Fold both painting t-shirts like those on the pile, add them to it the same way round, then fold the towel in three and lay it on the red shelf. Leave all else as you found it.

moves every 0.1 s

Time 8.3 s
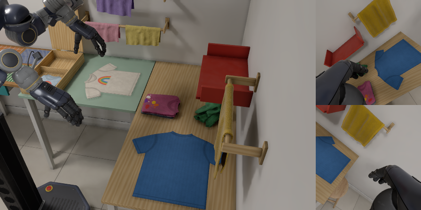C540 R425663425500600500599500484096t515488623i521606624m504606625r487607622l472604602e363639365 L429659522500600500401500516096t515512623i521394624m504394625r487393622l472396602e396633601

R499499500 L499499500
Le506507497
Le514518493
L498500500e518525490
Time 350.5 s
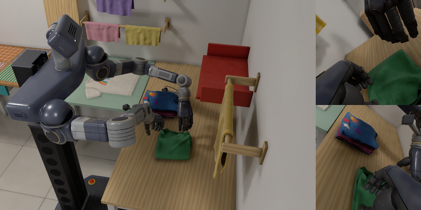C540 R493762507498600495550505587031t515524624i521569625m504569625r487570622l472572609e471674418 L532770523500599486500514599034t515477624i521429626m504429626r488428622l472427610e474727603

R492495479502504499500e489508475 L495499489502501500500t500506500
R492496477502504499500 L495499488503501500500
R492496475502505498500 L495500488503501500500
R491495473502506498500 L494500487503501499500
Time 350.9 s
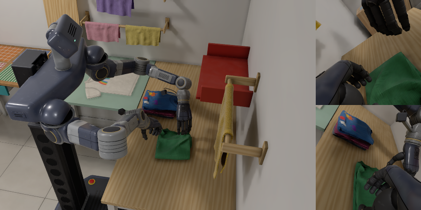C540 R490760498500600498556501583031t515524624i521569625m504569625r487570622l472572609e464675406 L530770519500600490501510600046t515483624i521423626m504423626r488422622l472421609e477726601

R490495470502506499500e475507468 L494501486503501499500
R489496467503506499500e469519461 L493501484504501500500
R489496464503507498500e462526459 L493501482504501500500
R490496463503508498500e456526461 L493502482504501500500
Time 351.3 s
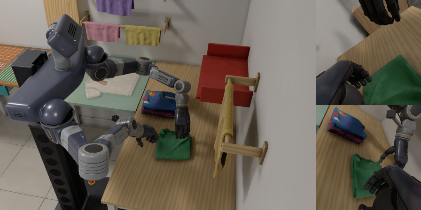C540 R486758483502600503564496577031t515524624i521569625m504569625r487570622l472572609e450681390 L527770512500600496503504600046t515483624i521423626m504423626r488422622l472420609e480724597

R490496462503508498500e450515467 L492502482504501500500
R490497461502508498500e447511474 L492503483504502500500
R490497462501508498500e445511478 L493504484504502500500
R491498462501508498500 L493505484504501499500
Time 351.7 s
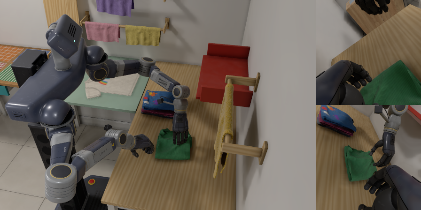C540 R482756466506600506573491568031t515524624i521569625m504569625r487570622l472572609e426688377 L524772504500600503506498600046t515483624i521423626m504423626r488422622l472420609e485722592

R492499464501508499500 L493506484503501499500
R492499466501508499500 L494507486503502500500
R493498469501507499500 L495508488503501500500
R494498472501506499500 L495507489503501500500e507497489
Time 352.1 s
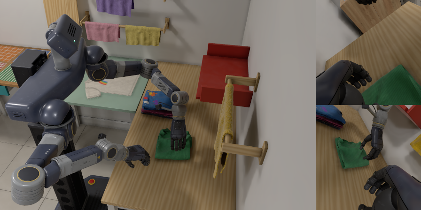C540 R479756451509599507580488559031t515524624i521569625m504569625r487570622l472572609e404685376 L522775498500600508507492599046t515483624i521423626m504423626r488422622l472420609e488721587

R495499475501506499500e470490505 L495506490502501500500e507496490
R495500478500505499500e477487506 L495506491502501499500
R495499479500504499500e479491507 L496506492502501499500
R496499482501504499500 L496506493502501500500
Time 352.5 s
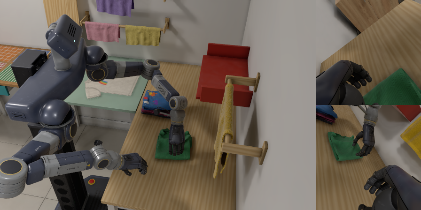C540 R477756440511599507584486553031t515524624i521569625m504569625r487570622l472572609e391681379 L520778494501599511509488599046t515483624i521423626m504423626r488422622l472420609e491720583

R497500490
R498500497500501500500 L498500499
hold
hold
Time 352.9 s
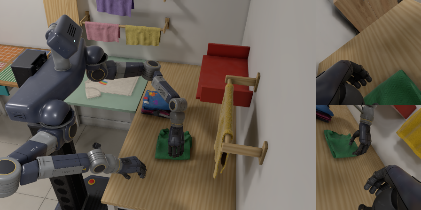C540 R476756437512599508585486550031t515524624i521569625m504569625r487570622l472572609e388682379 L520779493501599513509487599046t515483624i521423626m504423626r488422622l472420609e492720581

hold
R499499501
R499499502 L499500502
hold
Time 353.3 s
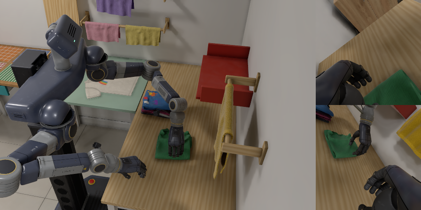C540 R476756438512599508585486550031t515524624i521569625m504569625r487570622l472572609e388682379 L520779493501599512509488599046t515483624i521423626m504423626r488422622l472420609e491720581

L500500502
hold
hold
hold
L499502500
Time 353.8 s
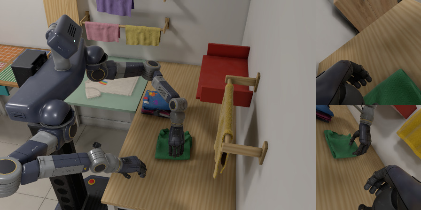C540 R477756438512599508585486550031t515524624i521569625m504569625r487570622l472572609e388681379 L520780493501599512509488599046t515483624i521423626m504423626r488422622l472420609e491720582

L499506500
L499509500
L499510500
L499511500
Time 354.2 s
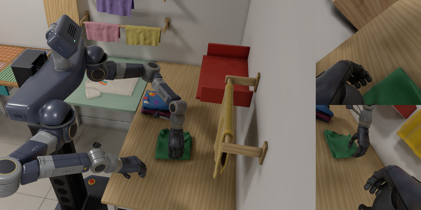C540 R477756438512599508585486550031t515524624i521569625m504569625r487570622l472572609e388681379 L520784493501599512509488599046t515483624i521423626m504423626r488422622l472420609e491723581

L499512500
L499512500
L499511500
L500509500
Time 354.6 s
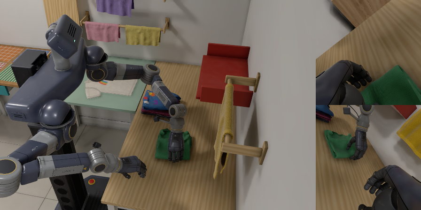C540 R477756438512599508585486550031t515524624i521569625m504569625r487570622l472572609e388681379 L520789492501599512509488599046t515483624i521423626m504423626r488422622l472420609e490726580

L500507500
hold
hold
hold
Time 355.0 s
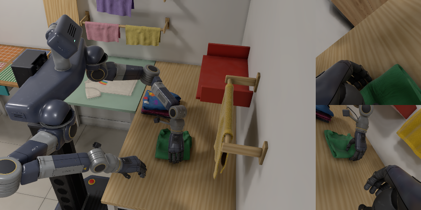C540 R477756438512599508585486550031t515524624i521569625m504569625r487570622l472572609e388681379 L520791492501599512509488599046t515483624i521423626m504423626r488422622l472420609e490727579

hold
hold
L499500501
L499501501
L499502501
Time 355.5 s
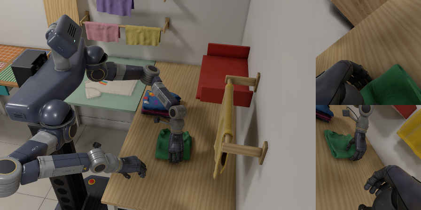C540 R477756438512599508585486550031t515524624i521569625m504569625r487570622l472572609e388681379 L520791492501599512509488599046t515483624i521423626m504423626r488422622l472420609e490727579

L499503501
L499503501
L499502501
L499502501t500501500
L499503501
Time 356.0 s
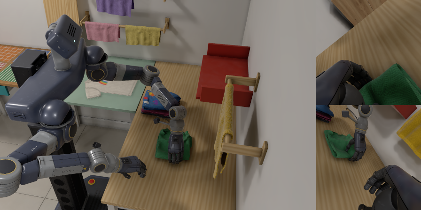C540 R476756438512599508585486550031t515524624i521569625m504569625r487570622l472572609e388681379 L520792492501599512509488599046t515484624i521423625m504423625r488422622l472420609e490728579

hold
Lt501500500
hold
Lm501499500
Li500498500
hold
Lm500499500
hold
hold
Li500498501
Li500497501
hold
Lt500499500
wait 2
L500503502t500495500i500505500m500505500r500506499l500504500
L500503503503500499500
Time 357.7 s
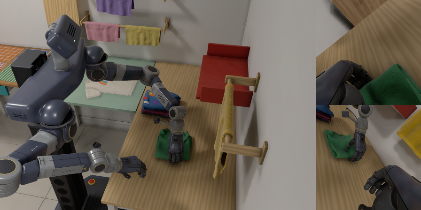C540 R476756438512599508585486550031t515524624i521569625m504569625r487570622l472572609e388681379 L520792492501599511509489599045t515483624i521424626m504423625r488423622l472421609e489728579

L500502505504500499500t500495500i500506500m500505500r500506500l500504500
L500503506504500499500t500496500i500506500m500505500r500505500l500504500
L500503505504500500500t500496500i500506500m499505500r500505500l500505500
L499503506505500500500t500496500i500506500m499505500r500505500l500505500
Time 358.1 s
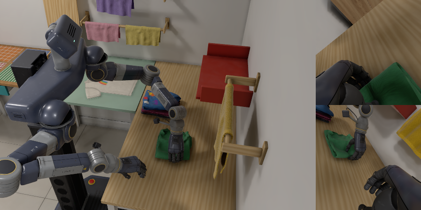C540 R476756438512599508585486550031t515524624i521569625m504569625r487570622l472572609e388681379 L520792493501599516509484598033t515478624i521429626m504430625r488431621l472427609e490726579

L499503506505500499500t500496500i500506500m500505500r500505500l500505500
L500503506504500499500t500495500i500506500m500505500r500505500l500505500
L500503506504500500500t500495500i500506500m500505500r500505500l500505500
L500503506504500500500t500495500i500506500m500505500r500505500l500506500
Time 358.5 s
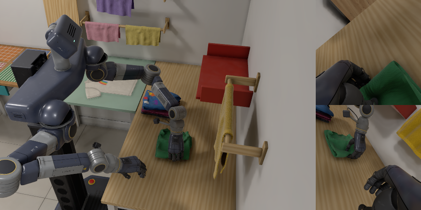C540 R476756438512599508585486550031t515524624i521569625m504569625r487570622l472572609e388681379 L520792495502598521509479597021t515472625i521437626m504436625r488437622l472434609e491725578

L500503506504500499500t500495500i500506500m500505500r500505500l500506500
L500503506504500499500t500495500i500506500m500505500r500505500l500506500
L499502505504500500500t500495500i500505500m500505500r500505500l500506500
L500502505504500500500t500494500i500506500m500505500r500505500l500506500
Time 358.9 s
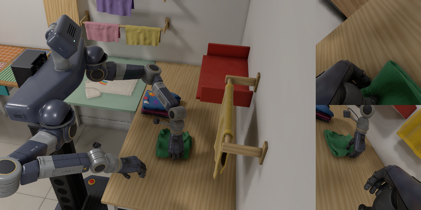C540 R476756438512599508585486550031t515524624i521569625m504569625r487570622l472572609e388681379 L520792496502597526509474596010t515468625i521443626m504442626r488443622l472441609e492723577

L500502506504500500500t500493500i500506500m500505500r500505500l501506500
L500503506504500499500t500492499i500507499m500506499r500505500l501506500
L500503505503500499500t500496499i500508498m500506499r500505500l500506500
Li500503499m500507499r500506500
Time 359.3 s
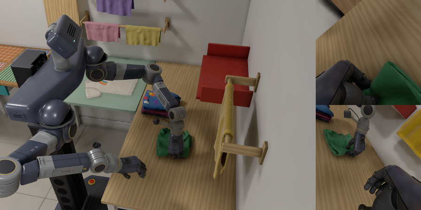C540 R476756438512599508585486550031t515524624i521569625m504569625r487570622l472572609e388681379 L521792497503595530509470595006t515468626i522448626m504447626r487449622l472449610e493722576

hold
L499502503t501481495i499508497m501503498
L499502503t503468488i498514494m501506496
Lt505457480i498519491m501509494
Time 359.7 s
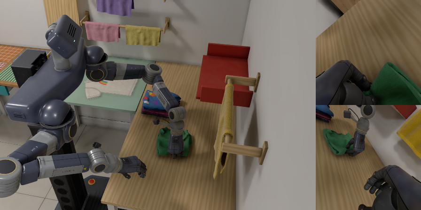C540 R476756438512599508585486550031t515524624i521569625m504569625r487570622l472572609e388681379 L521792498503595531509469595004t515468626i520451625m504449626r487453622l472451610e493722576

L499503502
Lt505459481i500519491
hold
hold
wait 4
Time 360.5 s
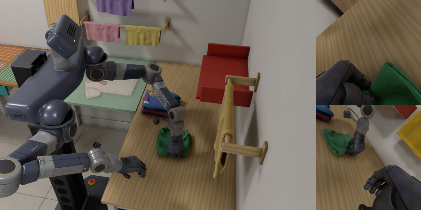C540 R476756438512599508585486550031t515524624i521569625m504569625r487570622l472572609e388681379 L521792498503595531509469595002t515467626i520450625m503449625r487453622l472451610e493722576

L499495502498500501500
L499489504497500501500
L499486506496500501500
L499482508495500500500
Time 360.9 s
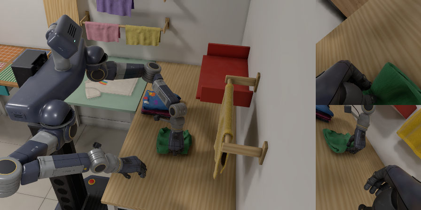C540 R477756438512599508585486550031t515524624i521569625m504569625r487570622l472572609e388682379 L521788499502596526509474596001t515466625i520450626m503449625r487453622l472451610e492722579

L499479510495499500500
L499478511495497501500
L499476514494497501500e492494520
L499475517494497500500e489493524
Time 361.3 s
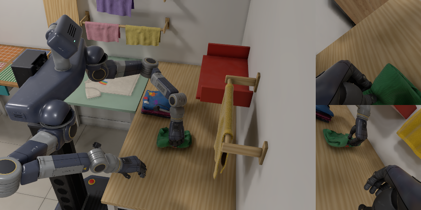C540 R477756438512599508585486550031t515524624i521569625m504569625r487570622l472572609e388682379 L520778505501598518506482598001t515466625i520450626m503449625r487453622l472451610e489720587

L499476519494496500500e487496523
L499477520494495500500e485499523
L499479521493493500500e483500523
L498482521493492500500
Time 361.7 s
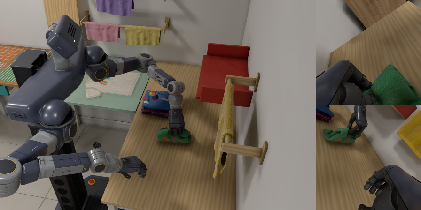C540 R477756438512599508585486550031t515524624i521569625m504569625r487570622l472572609e388682379 L520768513500600508497492600001t515465625i520450626m503449625r487453622l472451610e482719598

L498484520494492500500
L497486519495493500500
L497488517496494500500
L498490516496495500500
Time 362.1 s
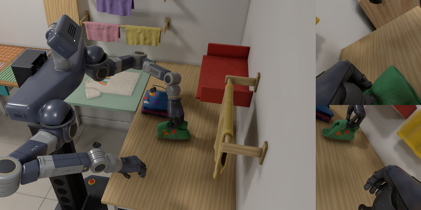C540 R477756438512599508585486550031t515524624i521569625m504569625r487570622l472572609e388681379 L520762521500600500486500599001t514465625i521450626m503449625r487453622l472451610e473720607

L498492515496495500500
L498493513497496500500
L499496507
L499499502500499500500e499497502
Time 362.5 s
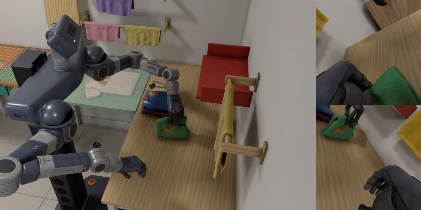C540 R476756438512599508585486550031t515524624i521569625m504569625r487570622l472572609e388681379 L519760525500600497482503598001t514465625i521450626m503449625r487453622l472451610e468722611

Le500497501
hold
hold
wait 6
R499498501 L499498500
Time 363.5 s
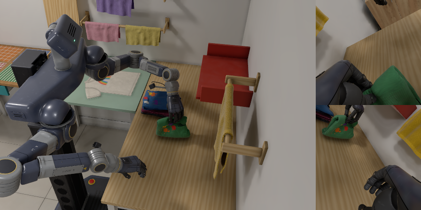C540 R477756438512599508585486550031t515524624i521569625m504569625r487570622l472572609e388681379 L519760525500600497481503598001t514465625i521450626m503449625r487453622l472451610e468721611

R499494501e502495500 L499494500e500495500
R499489500e502489500 L499488500e500488500
R499483500e502482500 L499482501e500482500
R499477500e500479500 L499477501e500479500
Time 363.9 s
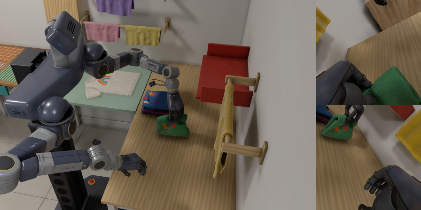C540 R477751438512599508585486550031t515524624i521569625m504569625r487570622l472572609e388676379 L519755525500600497481503598001t514465625i521450626m503449625r487453622l472451610e468716611

R499472500e499477501 L499473500e501477500
R499474500e499478501 L499474500e501477500
R499478500e501480500 L499478500e500479500
R499480500e502480499 L499480500e500480500
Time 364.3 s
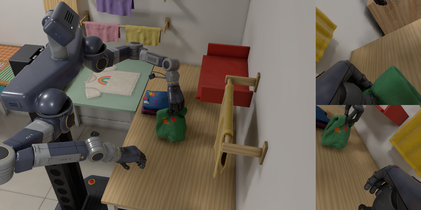C540 R477740438512599508585486550031t515524624i521569625m504569625r487570622l472572609e388667380 L519744525500600497481503598001t514465625i521450626m503449625r488453622l472451610e468706611

R499479500e501479500 L499478500e500479500
R499480500e501481500 L499480500e500480500
R498481500e501481499 L499481501e500481500
R498480500e502480499 L499480501e500480500
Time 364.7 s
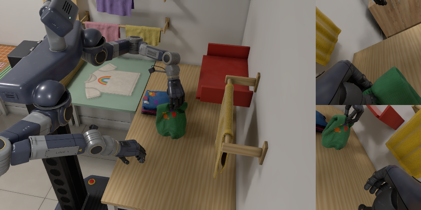C540 R477731438512599508585486550031t515524624i521569625m504569625r487570622l472572609e388658380 L519736525500600497481503598001t514465625i521450626m503449625r488453622l472451610e468697611

R499478501e502478499 L499477500e500479500
R499477501e502478500 L499477500e500478500
R499478500e502479500 L499478500e500479500
R499482500e503480499 L499482500e499480500
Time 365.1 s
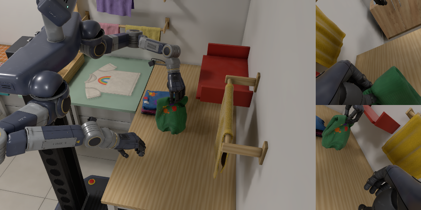C540 R477721438512599508585486550031t515524624i521569625m504569625r487570622l472572609e388648380 L519726525500600497481503598001t514465625i521450626m503449625r488453622l472451610e468687611

R499489500e504485498 L499488500e499485500
R499495500 Le499495500
hold
hold
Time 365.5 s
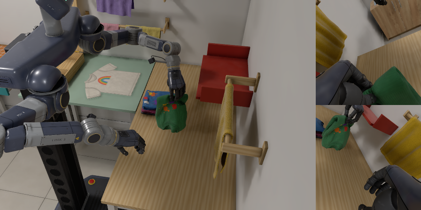C540 R477718438512599508585486550031t515524624i521569625m504569625r487570622l472572609e388644379 L519723525500600497481503598001t514465625i521450626m503449625r488453622l472451610e468684611

hold
hold
hold
hold
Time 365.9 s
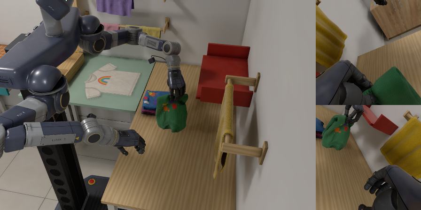C540 R477718438512599508585486550031t515524624i521569625m504569625r487570622l472572609e388644379 L519723525500600497481503598001t514465625i521450626m503449625r488453622l472451610e468684611

hold
hold
hold
hold
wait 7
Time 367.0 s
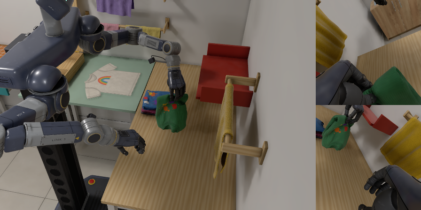C540 R477718438512599508585486550031t515524624i521569625m504569625r487570622l472572609e388644379 L519723525500600497481503598001t514465625i521450626m503449625r488453622l472451610e468684611

L498498506499497499500
L498497511498494499500
L499497513498492499500
L499497514498492499500e486500509
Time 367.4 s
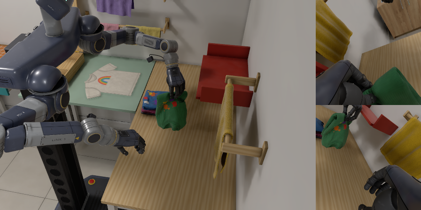C540 R477718438512599508585486550031t515524624i521569625m504569625r487570622l472572609e388644379 L519722529502600494472506596001t514465625i521450626m503449625r488453622l472451610e463685613

L499497515498492499500
L499497515498491499500
L500497516498489499500
L499497518498489499500
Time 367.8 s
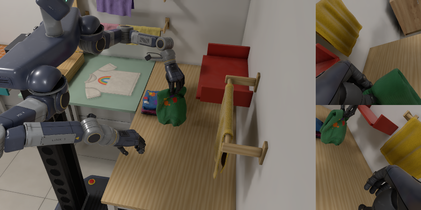C540 R477718438512599508585486550031t515524624i521569625m504569625r487570622l472572609e388644379 L520721536504600492458509590001t514465625i521450626m503449625r488453622l472451610e456686618

L500497520497488498500
L501498521497487498500e476503508
L501499522498487498500e476502507
L501499523498486498500e476504505
